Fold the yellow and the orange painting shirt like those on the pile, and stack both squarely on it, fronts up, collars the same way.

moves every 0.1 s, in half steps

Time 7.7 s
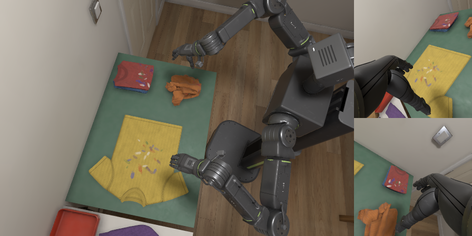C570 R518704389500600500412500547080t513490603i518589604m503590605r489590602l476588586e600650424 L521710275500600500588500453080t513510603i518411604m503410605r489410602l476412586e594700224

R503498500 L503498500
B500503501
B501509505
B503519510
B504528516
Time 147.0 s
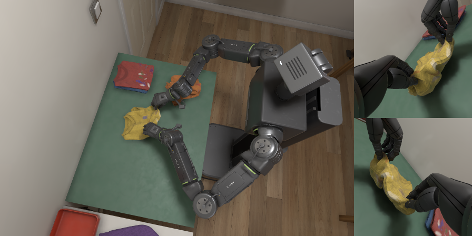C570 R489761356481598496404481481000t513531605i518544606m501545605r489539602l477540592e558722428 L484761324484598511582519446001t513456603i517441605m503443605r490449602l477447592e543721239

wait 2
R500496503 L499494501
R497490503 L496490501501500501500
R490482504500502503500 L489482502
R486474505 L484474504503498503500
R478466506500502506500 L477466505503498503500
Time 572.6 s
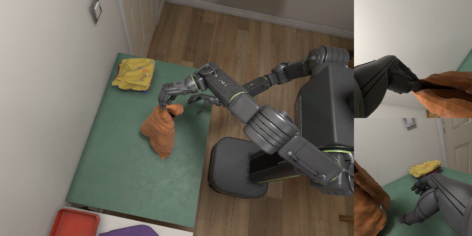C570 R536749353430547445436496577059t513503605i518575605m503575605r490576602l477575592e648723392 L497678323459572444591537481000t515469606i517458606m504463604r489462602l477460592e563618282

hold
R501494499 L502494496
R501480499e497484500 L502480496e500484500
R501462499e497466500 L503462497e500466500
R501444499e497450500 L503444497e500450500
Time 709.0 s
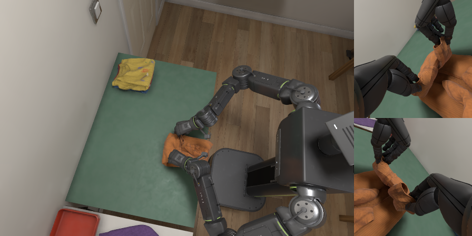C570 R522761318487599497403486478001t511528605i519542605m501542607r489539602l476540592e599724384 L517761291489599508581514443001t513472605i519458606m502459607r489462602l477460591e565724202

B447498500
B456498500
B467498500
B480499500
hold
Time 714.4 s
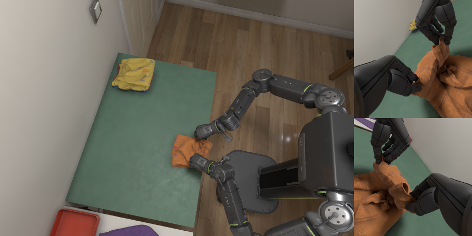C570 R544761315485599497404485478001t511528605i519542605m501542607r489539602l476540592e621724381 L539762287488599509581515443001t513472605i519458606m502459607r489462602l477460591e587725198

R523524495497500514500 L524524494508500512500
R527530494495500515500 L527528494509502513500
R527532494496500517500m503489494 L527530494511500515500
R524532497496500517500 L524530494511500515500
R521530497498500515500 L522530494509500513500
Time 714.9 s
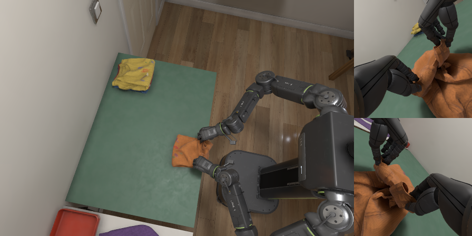C570 R548767314475597494406474479001t512528605i519542605m503543608r489538602l476540592e628730382 L543767286479597515579526445001t513472605i519458606m502459607r489462602l477460591e594730194

R521530497495500515500 L520528495509500513500
R521530497495500515500 L520528495509500513500
R520530498496500517500 L519526497509500513500
R518526499498500515500 L519524497509500513500
R516522499498500513500 L513520496507500510500
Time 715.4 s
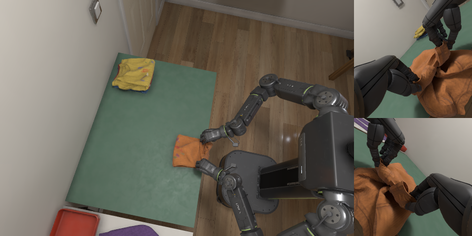C570 R552774314464593492409463479001t512528605i519542605m504543608r489538602l476540592e636736381 L546773286470593522576537447001t513472605i519458606m502459607r489462602l477460591e602735192

R511514498 L511516498504500507500
R507508499498500504500
hold
L501500499501500501500
hold
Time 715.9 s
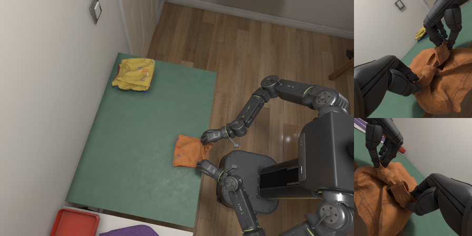C570 R553776313461592491411460480001t512528605i519542605m504543608r489538602l476540592e639737381 L548775285467592523575540447001t513472605i519458606m502459607r489462602l477460591e605737192

hold
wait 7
R504500499 L503498500
R506500497 L507500499
R509500498500500503500 L510500499501500501500
R511500498 L513502496
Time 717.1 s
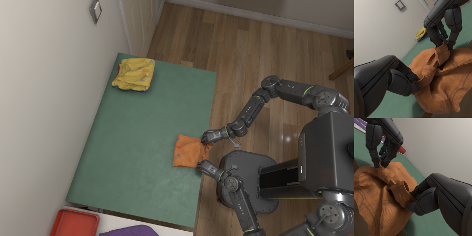C570 R554776313461591491411459480001t512528605i519542605m504543608r489538602l476540592e639738381 L548775285467591524575541447001t513472605i519458605m502459607r489462602l477460591e605737191

R513502499 L511502498501500501500
R510502499500500503500 L511502498
R507500499
hold
hold
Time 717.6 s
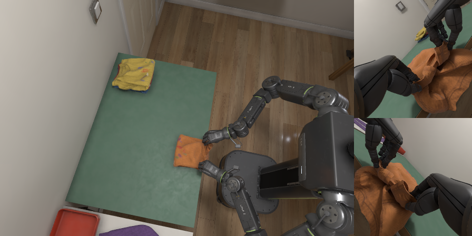C570 R555776313459591491412458480001t512528605i519542605m504543608r489538602l476540592e641738380 L550776285466591524574542448001t513472606i519458605m502459607r489462602l477460591e607738191

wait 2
R506498500t503525490 L506498497500500503500
R510498502499500501500t502513496i499497499m499500498r499510504l497508502 L507496496t501484495i498502499m501498499r498490503l496491503
R513496502t501486502i501524503m498525501r496531505l495528501 L512496495503498503500t499513502i500477504m500474503r498468504l494471502
R513496502500500503500t501465500i502543500m499539499r500547501l499541496 L512496495t500535499i500457500m500460501r499458502l499459497
R513494502500502503500t501461499i500540499m500541498r500538497l503537493 L512496495503498503500t500542497i500459499m501460498r499461497
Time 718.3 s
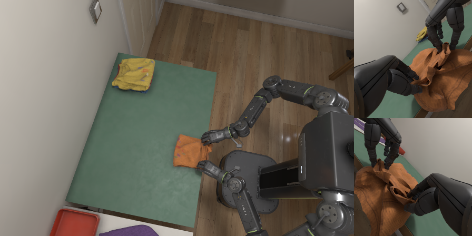C570 R557776313458590491412457480032t513517607i519560609m502564609r486566607l471564594e642738381 L551775284465590525574543449032t512482607i519439609m502437610r487434607l471435594e608738190

R511496500500502503500t500471496i498525496m501525496r502519497e507498505 L512494495t500529496i499473496m502476497r502477496l504481494
R513496499498502504500t500488497i498513496m501512497r502510497l503510495e507498505 L512496495t500512497i499488497m501487497r502489497l503491496
R513496499i499506498e507498505 L512496495501500501500r502495498l502493496
R514496501 L512496495r501498499
R513496502500500503500 L512496495503498503500
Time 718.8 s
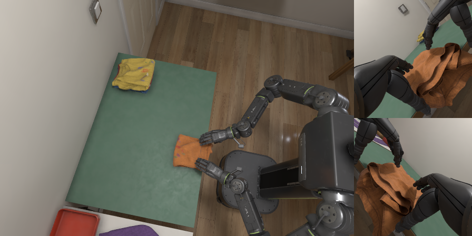C570 R559775313456589490413455481080t513490603i518589604m504590605r489590602l476588586e644738382 L553775283463589526574545449080t512511603i518412605m503411606r489410602l477413586e610738189

R513496502 L512496495e505498493
R513496502500502503500 L512496495501498504500
R513496502500502503500 L510496493
R514496501 L510496493
R514496501500500503500 L510496493501500501500
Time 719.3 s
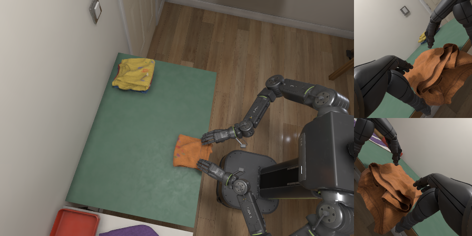C570 R561774314455589491413454482080t513490603i518589604m504590605r489590602l476588586e647739382 L555774282461588526573547451080t513511603i518412605m503410606r489410602l477413586e612738187

R511496500498500504500 L512496495503500503500
R511496500 L512496495
R513496502500502503500 L512496495503498503500
R513496502500502503500 L512496495
R513496502500502503500 L512496495
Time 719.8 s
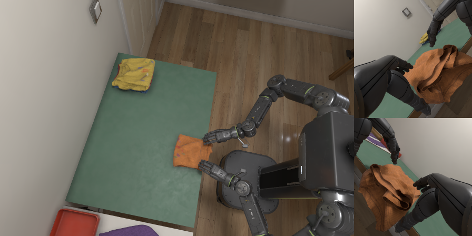C570 R564774314453588491414452483080t513490603i518589604m504590605r489590602l476588586e649739383 L557773281460587527573549452080t513511603i518412605m503410606r489410602l477413586e614739186

R514496501 L513496493500500503500
R514496501500500503500 L512496495
L509496495501498501500
L504498499501498501500
hold
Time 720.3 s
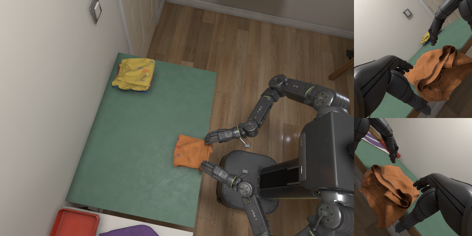C570 R566773314451587491415450483080t513490603i518589604m504590605r489590602l476588586e651739383 L559773280458587527573550453080t513511603i518412605m503410606r489410602l477413586e616739185

hold
L501500499
hold
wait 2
R504498499498502504500 L506498500503500503500
R511496498497504508500 L511496498504498507500
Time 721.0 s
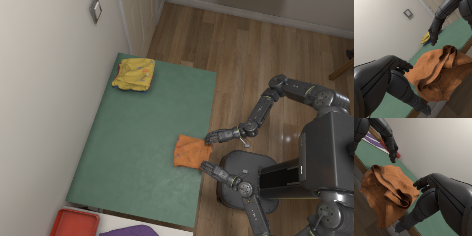C570 R566773314451587491415450483080t513490603i518589604m504590605r489590602l476588586e651739383 L559773280458586528572550453080t513511603i518412605m503410606r489410602l477413586e616739185

R519492497498506515500 L519492497507494513500
R526490495498508521500 L526490495511492517500
R530488494496510525500 L531488496513490523500
R534488493496512528500 L534488496516488526500
R533488492497512530500 L534490496514488528500e561522507
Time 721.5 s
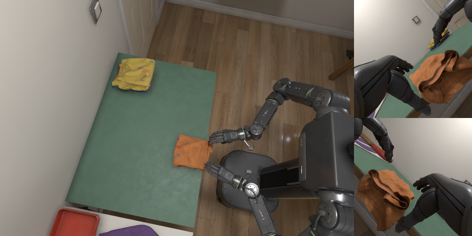C570 R570771313438578492423438490080t513490603i518589604m504590605r489590602l476588586e660743380 L563771279446578531568563461080t513511603i518412605m503410606r489410602l477413586e626743185

R531488493496512528500 L531490496513490523500e552518507
R524490494498508524500 L526492495510492520500e538512506
R519494497499506517500 L519494497508494514500e529508506
R511496498
L506498500
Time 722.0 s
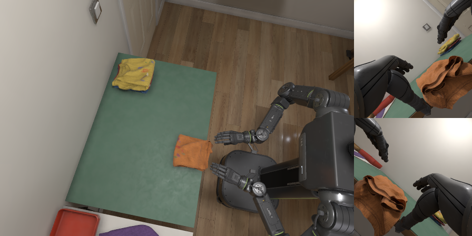C570 R574769312426567495433426495080t513490603i518589604m504590605r489590602l476588586e667746376 L568769278434567533560574470080t513511603i518412605m503410606r489410602l477413586e635745186

hold
hold
hold
hold
R501498499499500501500
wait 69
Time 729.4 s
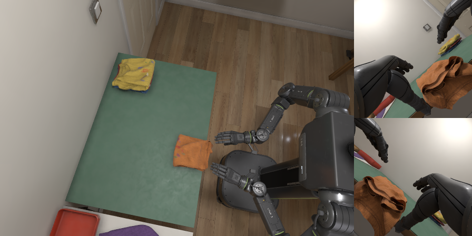C570 R574769312426567495433426495080t513490603i518589604m504590605r489590602l476588586e667746376 L568769279434567533560574470080t513511603i518412605m503410606r489410602l477413586e635745186

R496500501502500496500 L496500501499500499500
R487502501500500492500 L487502504496500493500
R474504502501500483500 L477502507493500487500
R466506501501500477500e459500502 L467504511491500481500
R459506502501500475500e448498502 L461506514490500477500
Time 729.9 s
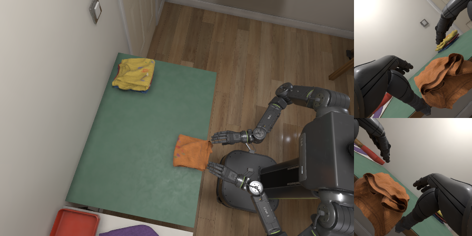C570 R570770312433574495426433495080t513490603i518589604m504590605r489590602l476588586e663746376 L564770280439574530566568468080t513511603i518412605m503410606r489410602l477413586e631746187

R457508501503500473500 L460510515488500475500
R462510503502500476500 L464512514488500478500
R469512501502500482500 L470512511489500483500
R477518502502500487500 L480516508493500487500
R483526502500500492500 L486524505
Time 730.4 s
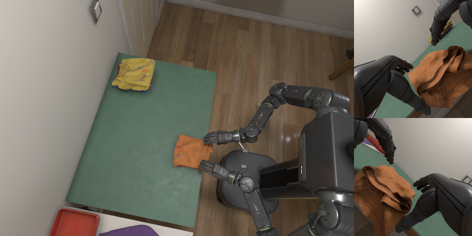C570 R563773313444583496417444494080t513490603i518589604m504590605r489590602l476588586e654746376 L557773282450583524575555463080t513511603i518412605m503410606r489410602l477413586e622746191

R489534502500500494500 L489534502499500496500
R491542502 L490542501497500497500
R493544501500500497500 L493546501
R494546503500500497500 L494546500499500499500
R496540501500500497500 L496540501500500497500
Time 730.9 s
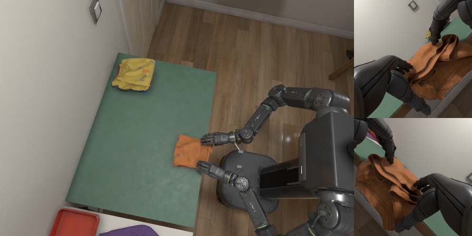C570 R561782313447585496416447494080t513490603i518589604m504590605r489590602l476588586e653747373 L555783282452584523576553463080t513511603i518412605m503410606r489410602l477413586e623748194

R499532501e496504493 L497532500e500504508
R500522500500500503500 L500524500501500501500e503502506
R503516500500500506500 L504516499503500506500
R507512499500500511500 L507512499504500510500
R510510499499500514500 L510510499507500513500
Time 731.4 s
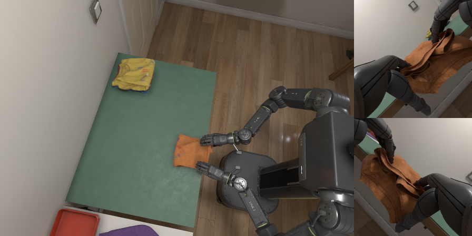C570 R561787313444583496418444494080t513490603i518589604m504590605r489590602l476588586e654748371 L555787283449583525574556464080t513511603i518412604m503410605r489410602l477413586e624749195

R513510496499500520500 L513510499508500517500
R513510496498500524500 L513510499510500520500
R514510495499500525500 L514510498510500523500
R514508495499500525500 L514508498510500523500
R513506496498500524500 L514508498509500522500
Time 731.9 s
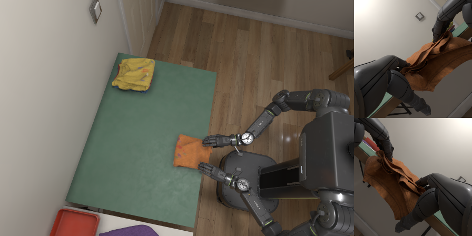C570 R563789313431572496428431495080t513490603i518589604m504590605r489591602l476588586e660751368 L557789282438572530565569468080t513511603i518411604m503410605r489410602l477413586e632751197

R512506495498500521500 L513506499509500519500
R510504496499500517500 L510504499508500514500
R507502496500500511500 L508502500507500510500
L506500500504500507500
hold
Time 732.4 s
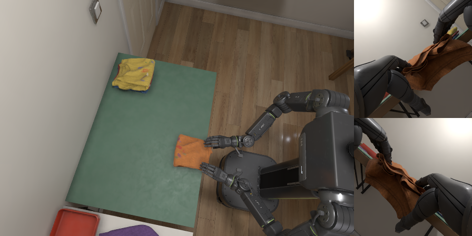C570 R564789312424565495435424496080t513490603i518589604m504590605r489591602l476588586e662752366 L558789282432565534558576472080t513511603i518411604m503410605r489410602l477413586e634752198

hold
hold
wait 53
R501500501500500503500
R501500501500500506500 L501500501503500503500
R500502500500500508500 L500502500504500507500
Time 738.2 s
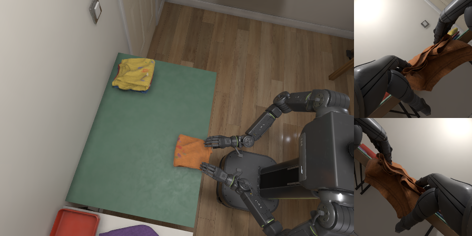C570 R564789312423564495437423496080t513490603i518589604m504590605r489591602l476588586e661752366 L558789283431564534557577472080t513511603i518411604m503410606r489410602l477413586e634752199

R499504499499500514500 L499504501507500513500
R497506500499500520500 L496506501508500517500
R496508498498500524500 L497508503510500523500
R494508500497500527500 L497510503512500525500
R494508500497500530500 L496508504513500526500
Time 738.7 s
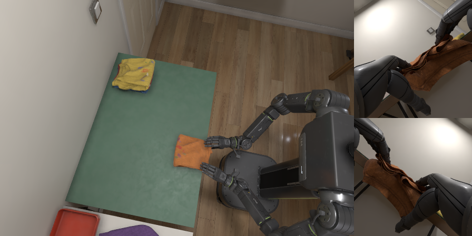C570 R563791312414551495449414497080t513490603i518589604m504590605r489591602l476588586e658753363 L557791283422550538545586478080t513511603i518412604m503410606r489410602l477413586e631753201

R493508498497500530500 L496508504513500526500
R493508498499500528500 L493506504513500526500
R490506498499500528500 L493506504512500525500
R490506498499500528500 L491506505512500525500
R487504498497500527500 L488506505512500525500
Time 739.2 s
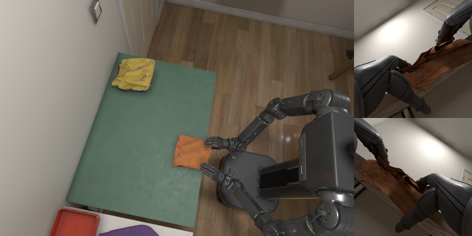C570 R560792312405531494469405498080t513490603i518589604m504590605r489591602l476588586e652754357 L555792284415531542528595487080t513511603i518412604m503410606r489410602l477413586e626754209

R489504500499500523500 L488506505509500522500
R487502501498500518500 L487502507508500517500
R486502502499500514500 L486500505505500512500
R486500502 L486500505504500507500
R486498502500500506500e490504480 L484498504503500506500
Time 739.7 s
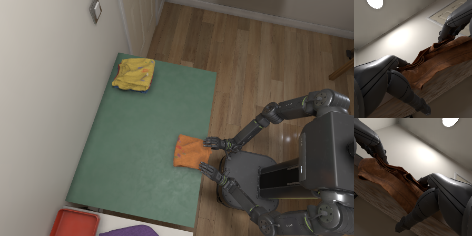C570 R557792312402520494480402499080t513490603i518589604m504590605r489591602l476588586e645755351 L551792285412520543518598491080t513511603i518412604m503410606r489410602l477413586e622755217

R486498502500500506500e494504481 L486498502501500504500
R489498502e494504484 L489498502501500504500
R490498501 L491498502
hold
hold
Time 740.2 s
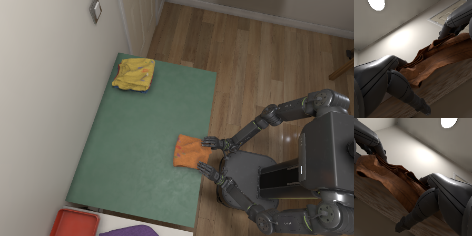C570 R554792312402518493482402499080t513490603i518589604m504590605r489591602l476588586e644755348 L549792286412517543516598492080t513511603i518412604m503410606r489410602l477413586e620755220

L500498500
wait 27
Rt500510501i500491501m500494500r500494500l500496502 Lt500495502i500506501m500506500r500506500l500504502
Rt500515501i500485501m500488500r500488500l500492504 Lt500489502i500511501m500511500r500511500l500509504
Rt500515501i500486501m500488500r500489500l500492504 Lt500488501i500511500m500511499r500512500l500510505
Rt500512500i500488500m500488500r500489500 Lt500490500i500507499m500511500r500512500l500511503
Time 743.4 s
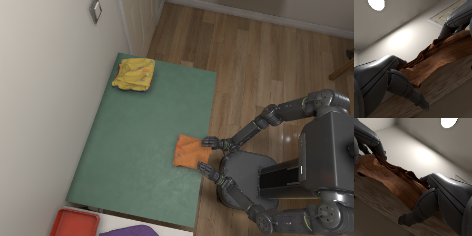C570 R554791312402518494482402499063t513503605i518577605m504580605r489581602l476581589e644755348 L549792286412518543516598492070t512503605i518421606m503419605r490420602l477422591e620755220

Rt500512500i500488500m500488500r500488500l501493503 Li500509499m500512500r500512500l499512501
Rt500506500i500488500m500488500r500488500l501490502 Lt500496499i500513500m500512500r500512500l500505500
Rt500505500i500501500m500489500r500490500 Lt500496498i500513500m500512500r500510500l500503500
Rt500503500m500498500r500495500l500495500 Lt500491499i500501500m500499499r500505500l500502500
Rt500507499i499496500m500498499r500497500l499498500 Lt500494500i500501500m500501499r500500499l500501500
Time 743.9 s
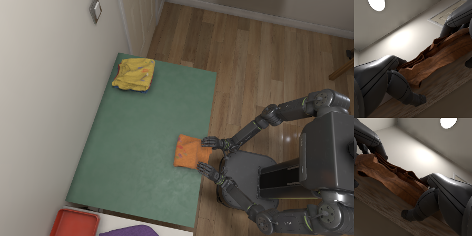C570 R554791312402517494483402499047t513513605i518574605m503572606r489569603l477570592e644755348 L549791286412517543515599492053t513492604i518427605m503427606r489429603l477432592e619755220

Rt501515498i499489500m500495499 Lt500493500i499507500m501505499r500501499l500501500
Rt502520495i499485499m500492498l500498500 Lt500499500i500503500m501503500r500500499l500501500
Rt501517496i500485499m500491499r501495499l500498500 Lt500497500i500501500m500508500
Rt501512496i500484498m500490498r501494499l500496500 Lt500494499i500504500m500502500r500501500l500497500
R503504500t500509497m500490499r501493500l500496500 Lt501486498i499510500m500505499r500503500l500496500
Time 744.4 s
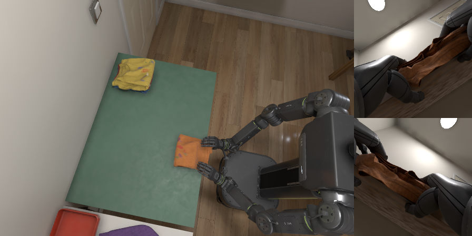C570 R554791312402517494483401499030t514528602i518571605m503571605r489568602l477567592e644755348 L549791286412517543515598492048t513486604i518425605m503425606r489426602l477433592e620755220

Rr500497499 Lt500499500i500506500m500500499r500506500l500501500
Rt500507498i499486499 Lt500501500i500502500m500501499r500505500l500499500
Rt500506499i500487499l500499500 Lt500495499i500507500m500504500r500505500
Rt500504499i500488499m500491499r501498500 Lt500504500i500501500m500502500r500502500l500501500
Rt500503499i500489499m500492499 Lt500504501m500508500r500505500l500503500
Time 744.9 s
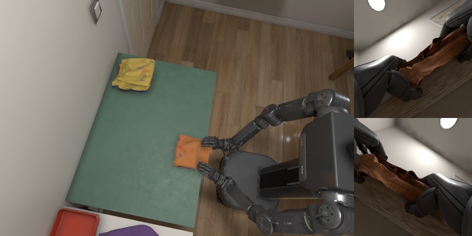C570 R554791312402517494483401499030t514527603i518571605m503570606r489569602l477563592e644755348 L549791286412517543515599492041t513479603i518426605m503425605r489428602l477431592e619755220

Rt500501499 Lt500503501i500502500m500506500r501503500l500498500
Ri500490499r500499500 Lt500491499i500507500m500503500
Rt500501500 Lt501481496i499512500m500505500
Rt500503500i500489499r500498500 Lt502479494i499514500m500506499
R503506500 Lt500510501i500501500m500505500r500505500l500504500
